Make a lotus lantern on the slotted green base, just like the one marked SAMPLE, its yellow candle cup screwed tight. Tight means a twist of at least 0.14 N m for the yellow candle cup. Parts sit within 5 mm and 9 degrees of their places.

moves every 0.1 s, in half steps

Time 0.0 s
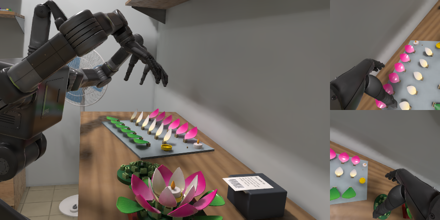C511 R481529531500600500600500494096t515488623i521606624m504606625r487607622l472604602e447493454 L488544624500600500400500506096t515512623i521394624m504394625r487393622l472396602e414544662

R498498498 L498496498
R494498487
R490498468
R482498441
R476498414
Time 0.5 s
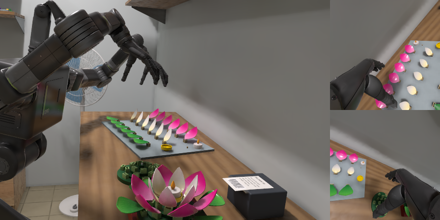C511 R479529523500600500600500494096t515488623i521606624m504606625r487607622l472604602e446494448 L489544624500600500400500506096t515512623i521394624m504394625r487393622l472396602e415544662

R471498397
R469498390
R468498386
R468498386
R468498386e435534406
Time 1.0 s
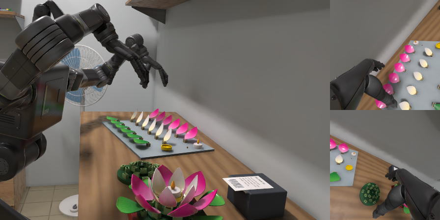C511 R471529494500600500600500494096t515488623i521606624m504606625r487607622l472604602e435501422 L488544624500600500400500506096t515512623i521394624m504394625r487393622l472396602e415544662

R468498386e427536415
R468498386e423544418
R468498386e420552424
R468498386e415554431
R468498386
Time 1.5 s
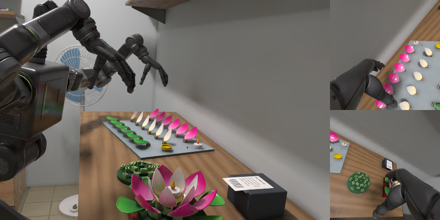C511 R463529465500600500600500494096t515488623i521606624m504606625r487607622l472604602e414514401 L488544624500600500400500506096t515512623i521394624m504394625r487393622l472396602e415544662

R468498386
R470498387
R470498387
R470498387
R470500387
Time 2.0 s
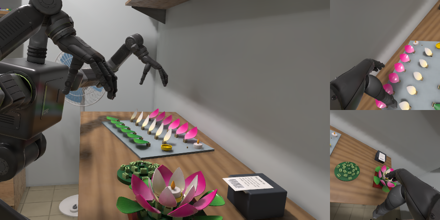C511 R455529436500600500600500494096t515488623i521606624m504606625r487607622l472604602e392529392 L488544624500600500400500506096t515512623i521394624m504394625r487393622l472396602e415544662

R470498387
R471498393
R474498401
R479500424
R485500447 L500500500
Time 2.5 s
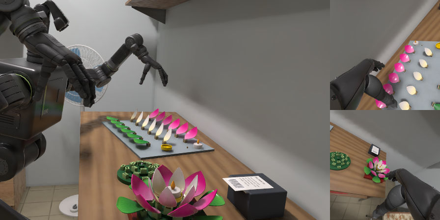C511 R448529411500600500600500494096t515488623i521606624m504606625r487607622l472604602e377538390 L488544624500600500400500506096t515512623i521394624m504394625r487393622l472396602e415544662

R492498473
hold
R500498500
hold
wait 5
R502498500 L500500500
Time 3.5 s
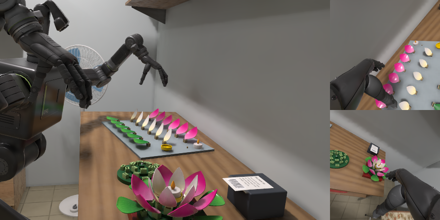C511 R447529409500600500600500494096t515488623i521606624m504606625r487607622l472604602e376539391 L488544624500600500400500506096t515512623i521394624m504394625r487393622l472396602e414544662

R502500500 L500502500e494494501
Re488494500 Le485484504
Re480486501 Le477474505
Re473482502 Le473468504
Re469476502 L500500502e471464504
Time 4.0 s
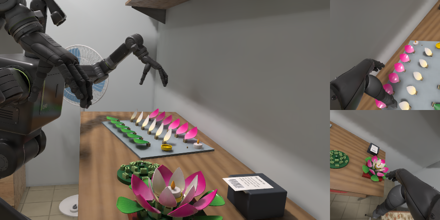C511 R447529409500600500600500494096t515488623i521606624m504606625r487607622l472604602e373536391 L488544624500600500400500506096t515512623i521394624m504394625r487393622l472396602e411539662

Re467474503 Le471460504
Re467474503 L500500500e471458504
R500500500e471474504 Le475462502
R500498500e477480503 L500498500e481470503
Re486486502 Le488478502
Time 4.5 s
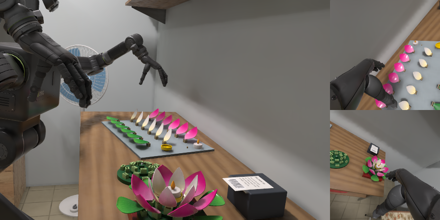C511 R447529409500600500600500494096t515488623i521606624m504606625r487607622l472604602e365529392 L488544624500600500400500506096t515512623i521394624m504394625r487393622l472396602e404530663

R502498500
hold
hold
hold
hold
hold
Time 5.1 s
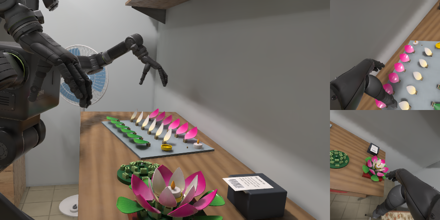C511 R447529409500600500600500494096t515488623i521606624m504606625r487607622l472604602e365529392 L488544624500600500400500506096t515512623i521394624m504394625r487393622l472396602e404528663

B501497502
B502488508
B505476516
B508465524
B510456531
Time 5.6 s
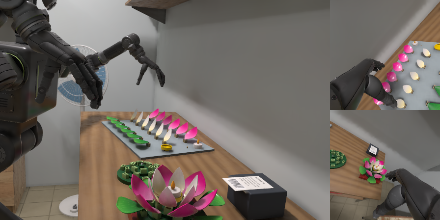C511 R455529402500600500600500500096t515488623i521606624m504606625r487607622l472604602e372529382 L484544619500600500400500501096t515512623i521394624m504394625r487393622l472396602e400529655

B512448536
B514443539
B515439542
R504500503 B515439543
B514441541
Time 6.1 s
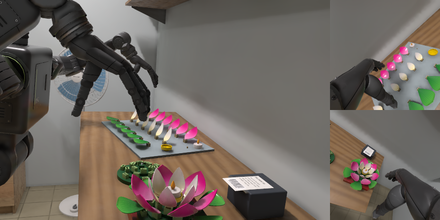C511 R481529384500600500599500515096t515488623i521606624m504606625r487607622l472604602e401529353 L476544602500600500401500485096t515512623i521394624m504394625r487393622l472396602e387528627

B513445538
B511452533
B509459528
B506470521
B504482513
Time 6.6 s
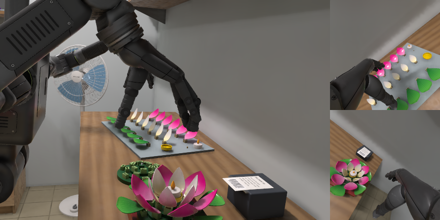C511 R500530373499600500597500525096t515488623i521606624m504606625r487607622l472604602e426529333 L473544590500600500403500475096t515512623i521394624m504394625r487393622l472396602e380528604

hold
hold
R497496504
L500498500
hold
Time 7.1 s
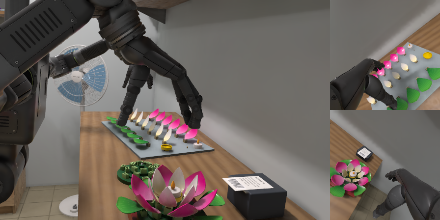C511 R500529374500600500597500526096t515488623i521606624m504606625r487607622l472604602e428529332 L472544591500600500403500475096t515512623i521394624m504394625r487393622l472396602e380528602

hold
hold
hold
hold
hold
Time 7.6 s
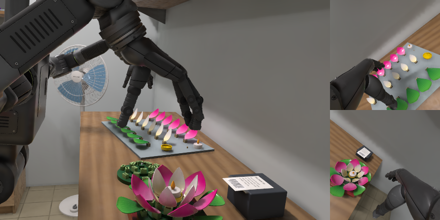C511 R501529374500600500597500526096t515488623i521606624m504606625r487607622l472604602e428529332 L472544591500600500403500475096t515512623i521394624m504394625r487393622l472396602e380528602

Li501500500r500511501l500502501
Li502500500m501500500r500542494l502524507
Li502500500m502500500r502564467l506554496
Lr503551448l507561468
Ll504538454
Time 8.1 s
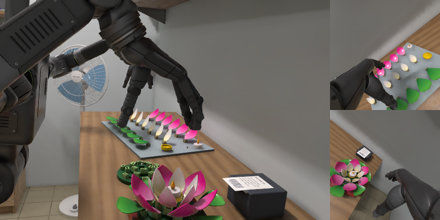C511 R501529374500600500597500526096t515488623i521606624m504606625r487607622l472604602e428529332 L472544591500600500403500475096t515512623i523394624m506394625r490460581l478458587e380528602

Ll502511463
Ll500500484
Li501502501r500500495l501500494
L507498491500502500500t500494501i501509501m500506500l500500498
L518494476500506500500t500489501i500514501m500512500
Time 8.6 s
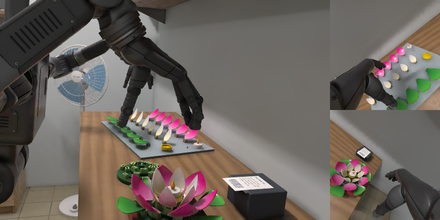C511 R501529374500600500597500526096t515488623i521606624m504606625r487607622l472604602e428529332 L473544590500600500403500476095t515509624i524401626m506397625r490460567l479461560e380529602

L537508453500510500500t500489501i500512500m500512500
L554534431500516500500t500488500i500509500m500512500
L565558414500524500500t500494500i500504500m500505500
L568568409500528500500t500494500i500503500m500505500
L568572409500532500500t500495500i500502500
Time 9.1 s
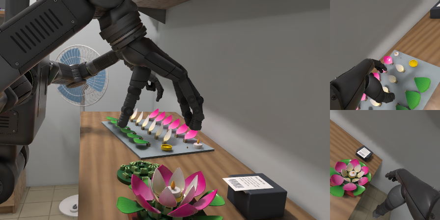C511 R501529374500600500597500525096t515488623i521606624m504606625r487607622l472604602e428529332 L487556570500600500400500494068t515495624i524412626m506411625r490460566l479461560e397539600

L568574409500532500500t500486500i500507500m500507499r500500498l500499498
L566578410500532500500t500496500i500502500m500502500r500500499l501500500
L565580412500530498500t500503500i500498500m501500500
L558580421498526498500r500500501l500500501
L548580434498522498500
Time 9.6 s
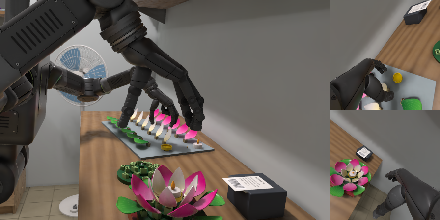C511 R501529374500600500597500526096t515488623i521606624m504606625r487607622l472604602e428529332 L504576547500600500402500521064t515493624i524413626m507413625r490460566l479461560e416552592

L533566456500514498500m500499500
L515546480500506498500
L505522497e498504500
L498508502
L497500504500500500500
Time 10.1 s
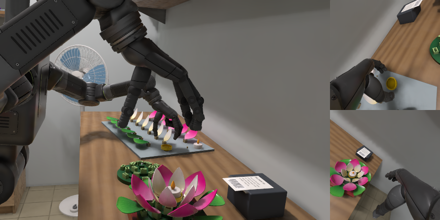C511 R501529374500600500597500526096t515488623i521606624m504606625r487607622l472604602e428529332 L507585542500600500403500526066t515494624i524413626m507413625r490460566l479461560e419557588

hold
hold
hold
hold
L500498502
hold
L500498502
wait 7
L503512507
L506526511
L508538511
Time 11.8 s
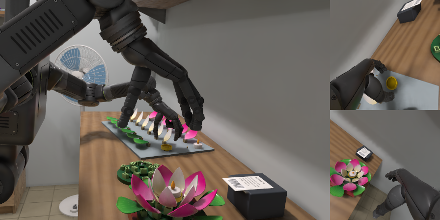C511 R501529374500600500597500526096t515488623i521606624m504606625r487607622l472604602e428529332 L508587544500600500403500526066t515494624i524413626m507413625r490460566l478461560e418557588

L507542509498502500500
L503540505
L500532502
L500516502
L498506502
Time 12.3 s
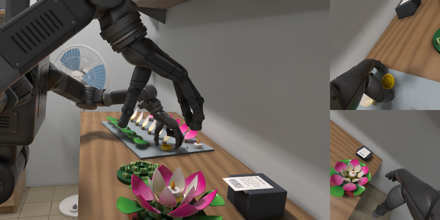C511 R501529374500600500597500526096t515488623i521606624m504606625r487607622l472604602e428529332 L509596545500600499404500527066t515494624i524413626m507413625r490460566l478461560e417561587

hold
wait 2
L500500502
L500504502
L500506502
L500506502
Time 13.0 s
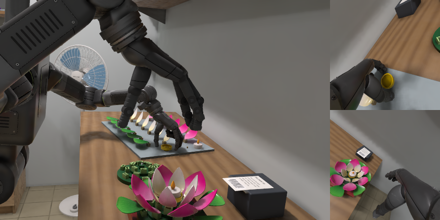C511 R501529374500600500597500526096t515488623i521606624m504606625r487607622l472604602e428529332 L509597545500600500404500526066t515494624i524413626m507413625r490460566l478461560e417561587

L500506502
L498506500
L498506500
L500506500
L500506502
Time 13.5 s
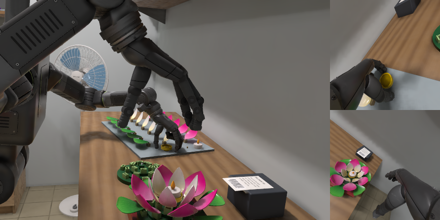C511 R501529374500600500597500526096t515488623i521606624m504606625r487607622l472604602e428529332 L509599544500600499404500526066t515494624i524413626m507413625r490460566l478461560e416562587

L500508502
L500500502
hold
hold
Lm500499501
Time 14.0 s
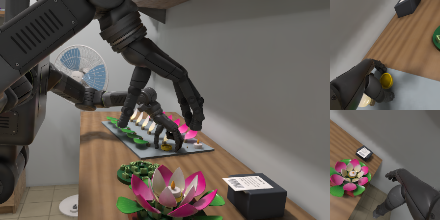C511 R501529374500600500597500526096t515488623i521606624m504606625r487607622l472604602e428529332 L509599544500600500404500526066t515494624i524413626m507413625r490460566l478461560e417562587

hold
hold
L497494504m499498501
L497488504502498502500t500497500i500502500m500502500
L499488504t500495500i500504500m500505500
Lt500495500i500504500
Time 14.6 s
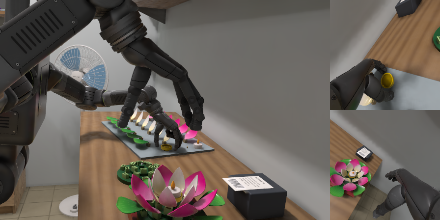C511 R501529374500600500597500526096t515488623i521606624m504606625r487607622l472604602e428529332 L508597545499600500403499526060t515491624i524415626m506416626r490460566l478461560e417561587

Lt500495500i500504500m500505500
Lt500496500i500504500m500505500
Lt500496500i500505500m500506500
Lt500496500i500505500m500506500
Lt500496500i500505500m500506500
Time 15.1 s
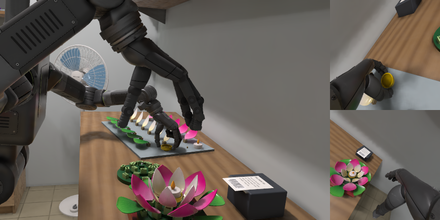C511 R501529374500600500597500526096t515488623i521606624m504606625r487607622l472604602e428529332 L508597545499600500403499526046t515485624i524422626m506424626r490460566l478461560e417561587

Lt500496500i500505500m500506500
Lt500496500i500505500m500506500
Lt500496500i500506500m500503500
Lt500501500i500506500m500500499
Lt500493499i500503499m500504498r500499499l500500499
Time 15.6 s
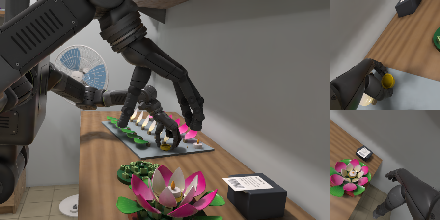C511 R501529374500600500597500526096t515488623i521606624m504606625r487607622l472604602e428529332 L509597545499600500403499526041t515484625i524428626m506428626r490460566l478461560e417561587

Lt501484497i499506498m500508497r500500497l500500497
Lt502477495i499508498m500511497l501500497
L500494500i499509498r500500497
L500490500i499510498r500500497l501499498
L500482500m499511497r500500497l501500498
